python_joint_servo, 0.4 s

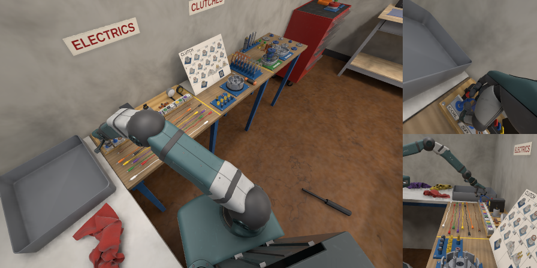R joints -42 60 71 4 0, 605 509 912, 10 9 -99, 74 66 14, 7, tips 18 31 106, 18 63 107, 6 43 74. Torso joints 687. Base. Camera 9 151 1629, 56 -18 -81, -30 -95 0
arm.servo_j([-0.731, 1.046, 1.240, 0.074, 0.000])
arm.gripper.move(0.007)
arm.move_thumb(0.018, 0.031, 0.106)
arm.move_index(0.018, 0.063, 0.107)
arm.move_middle(0.006, 0.043, 0.074)
torso.move(0.687)
base.move(0.000, 0.000, 0.000)

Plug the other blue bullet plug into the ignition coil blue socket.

arm.servo_j([-0.726, 1.052, 1.238, 0.069, -0.005])
arm.gripper.move(0.000)
arm.move_thumb(0.018, 0.034, 0.106)
arm.move_index(0.019, 0.055, 0.108)
arm.move_middle(0.006, 0.044, 0.075)
